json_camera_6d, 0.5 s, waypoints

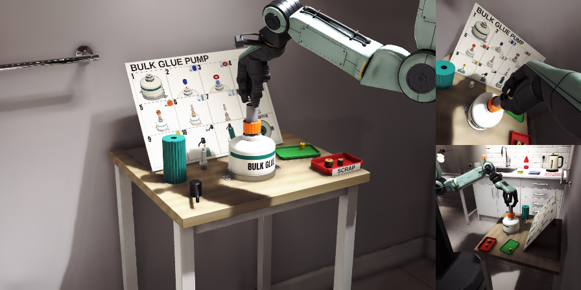R 85 -119 1514, 0 92 39, -30 -37 88, 17, tips 19 36 149, 31 73 150, 8 73 150, -13 52 68. Camera 607, -1 -94 -34
{"arm": {"position": [0.085, -0.119, 1.514], "rotation": [-0.953, 0.116, -0.281, -0.304, -0.374, 0.876], "gripper": 0.017, "thumb": [0.019, 0.036, 0.149], "index": [0.031, 0.073, 0.150], "middle": [0.008, 0.073, 0.150], "ring": [-0.013, 0.052, 0.068]}}

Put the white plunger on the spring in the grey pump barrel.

{"arm": {"position": [0.062, -0.138, 1.512], "rotation": [-0.950, 0.117, -0.289, -0.312, -0.374, 0.873], "gripper": 0.025, "thumb": [0.020, 0.034, 0.148], "index": [0.030, 0.078, 0.150], "middle": [0.008, 0.079, 0.150], "ring": [-0.013, 0.049, 0.078]}}
